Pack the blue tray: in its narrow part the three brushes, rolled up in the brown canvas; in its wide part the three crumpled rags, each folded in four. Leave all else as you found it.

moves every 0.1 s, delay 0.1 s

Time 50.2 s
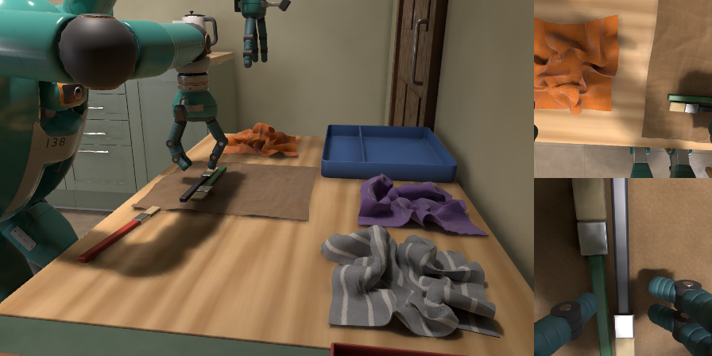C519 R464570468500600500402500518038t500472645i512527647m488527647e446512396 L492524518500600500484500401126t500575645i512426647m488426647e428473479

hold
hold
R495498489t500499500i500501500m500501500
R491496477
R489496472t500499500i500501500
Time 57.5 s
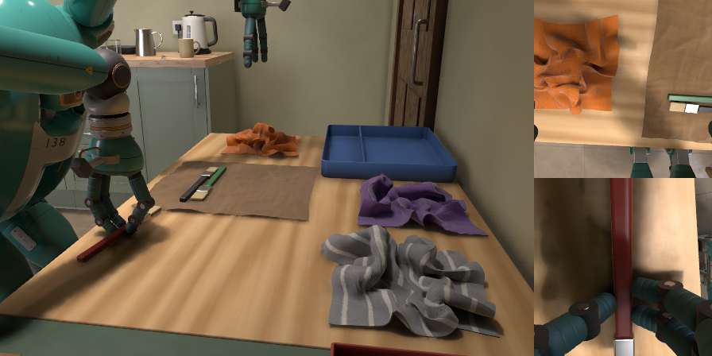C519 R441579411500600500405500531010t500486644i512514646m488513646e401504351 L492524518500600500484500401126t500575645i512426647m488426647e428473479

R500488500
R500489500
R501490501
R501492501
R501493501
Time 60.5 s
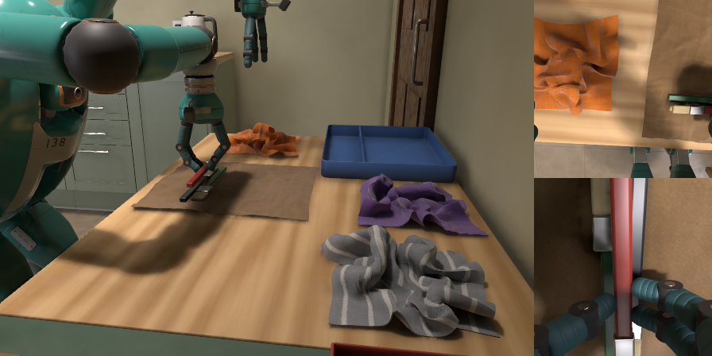C519 R467573469500600500401500512010t500486644i512514646m488513646e447514398 L492524518500600500484500401126t500575645i512426647m488426647e428473479

hold
R500502499
R500504499
R500505499
R500504499
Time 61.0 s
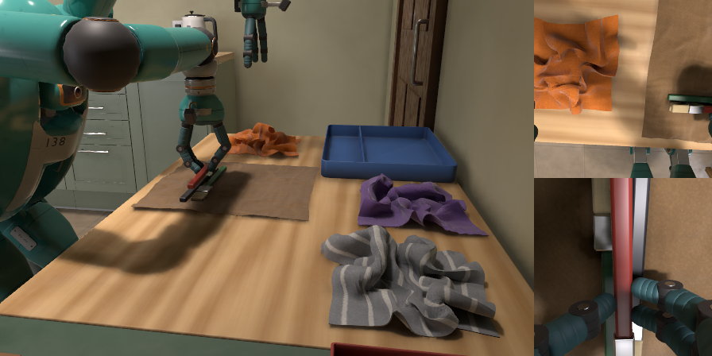C519 R467574469500600500401500512010t500486644i512514646m488513646e447514398 L492524518500600500484500401126t500575645i512426647m488426647e429472479

R500504500
R500505500
R500505499
R500505499
hold
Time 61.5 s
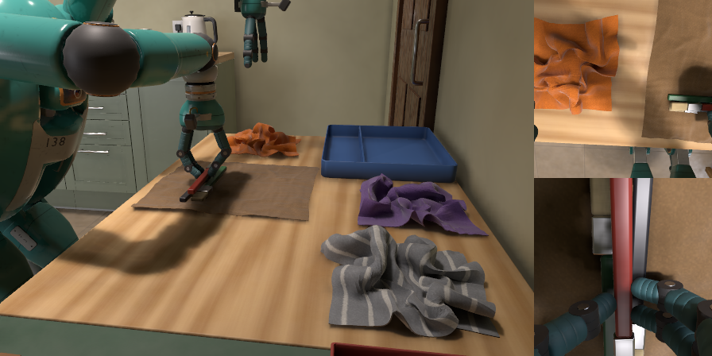C519 R467576468500600500401500512010t500486644i512514646m488513646e446515397 L492524518500600500484500401126t500575645i512426647m488426647e428472479

hold
hold
Rt500503499i500497499m500497499
Rt500499500i500499500m500499500
Rt500499500i500502500m500502500
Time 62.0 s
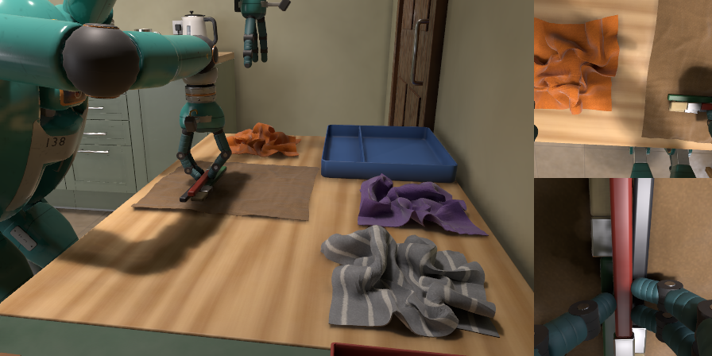C519 R467577468500600500401500512011t500486644i512514646m488513646e446516397 L492524518500600500484500401126t500575645i512426647m488426647e428472479

Rt500498500m500502500
Ri500502500m500502500
hold
Rt500496500i500503500m500504500
hold
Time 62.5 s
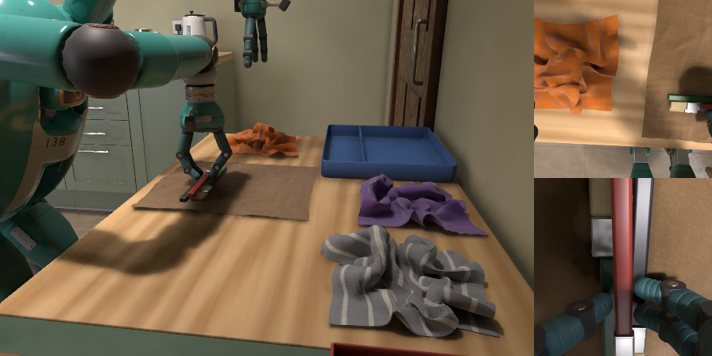C519 R467577468500600500401500512015t500484645i512516646m488516646e446516397 L492524518500600500484500401126t500575645i512426647m488426647e428472479

Rt500496501i500503501
Rm500502501
Rt500497501i500503501m500503501
hold
Rt500498500i500502500m500502500
hold
R499499499
R499496499
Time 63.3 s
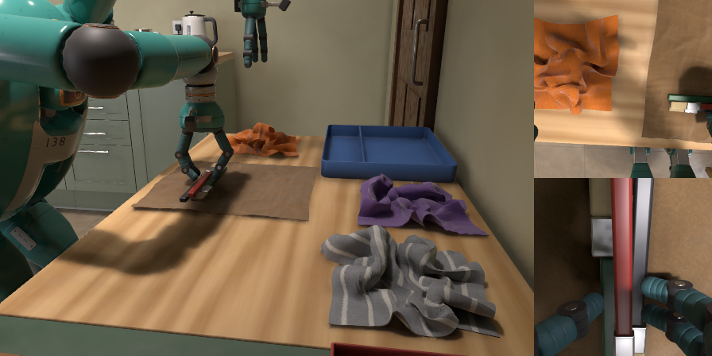C519 R467577468500600500401500512027t500477646i512522647m488521647e446516397 L492524518500600500484500401126t500575645i512426647m488426647e428472479

R500492499
R499487499
R498483498
R499480498
R499483498
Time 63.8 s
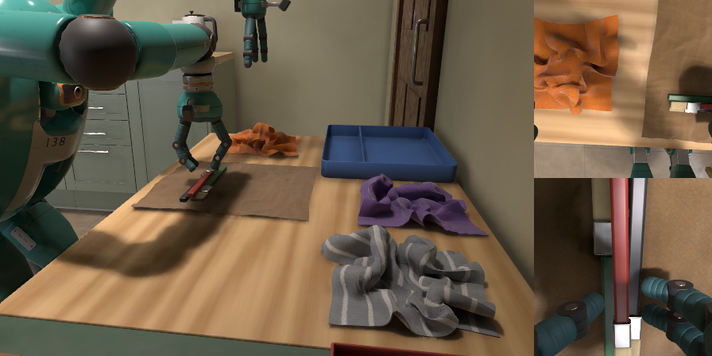C519 R467571467500600500401500512028t500477646i512522647m488522647e446513396 L492524518500600500484500401126t500575645i512426647m488426647e428472479

hold
hold
hold
R493500493
R485500487500501500500
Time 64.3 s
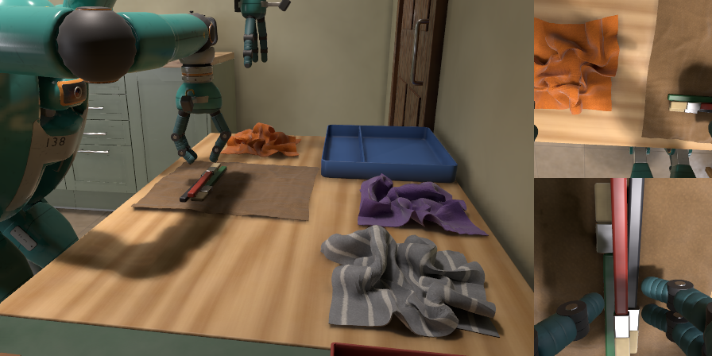C519 R466567467500600500401500512028t500477646i512522647m488522647e446511396 L492524518500600500484500401126t500575645i512426647m488426647e428472479

R481501484
R481502484500501500500
R482501484500501501500
R482500484500501501500
R482501484500502500500
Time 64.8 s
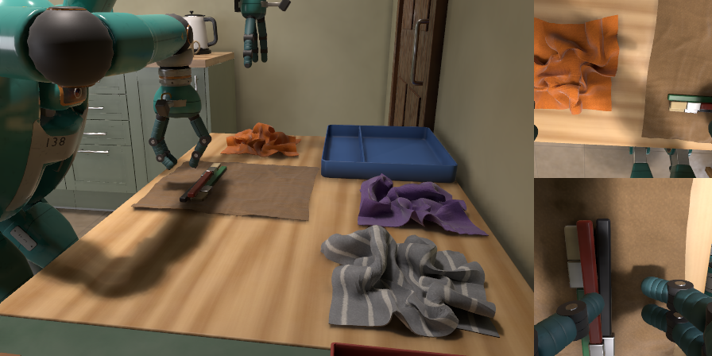C519 R456568458500600500401500514028t500477646i512522647m488522647e442511387 L492524518500600500484500401126t500575645i512426647m488426647e429472479

R482501484e489496483
R482501484500501501500
R482501484500501501500
R482501484
R482501484500501500500
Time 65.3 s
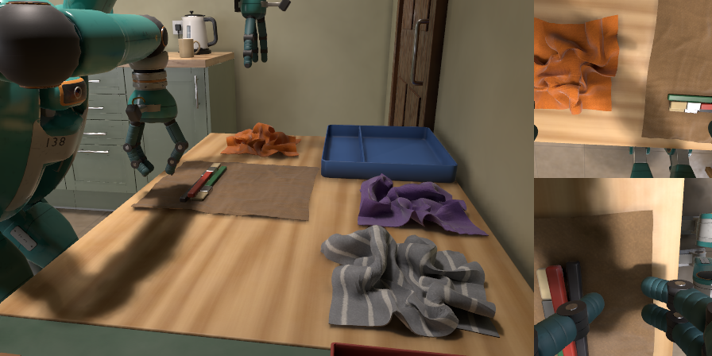C519 R446568450500600500401500516028t500477646i512522647m488522647e435510377 L492524518500600500484500401126t500575645i512426647m488426647e429472479

R482501485500502500500
R483501486
R489500491
hold
hold
